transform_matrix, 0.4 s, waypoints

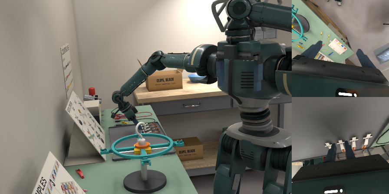R 140 -637 881, -43 26 -87, -51 -86 0, 27. L 433 238 1272, 0 0 -100, 0 100 0, 110. Base. Camera 1218 805 1476, -60 -76 -23, -77 63 -7
right matrix: 0.744 -0.510 -0.432 0.140 -0.441 -0.860 0.255 -0.637 -0.502 0.001 -0.865 0.881; gripper: 0.027
left matrix: -1.000 -0.001 0.001 0.433 -0.001 1.000 0.000 0.238 -0.001 0.000 -1.000 1.272; gripper: 0.110
base: 0.000 0.000 0.000

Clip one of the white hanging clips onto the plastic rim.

right matrix: 0.743 -0.513 -0.429 0.140 -0.445 -0.858 0.256 -0.637 -0.499 0.001 -0.866 0.859
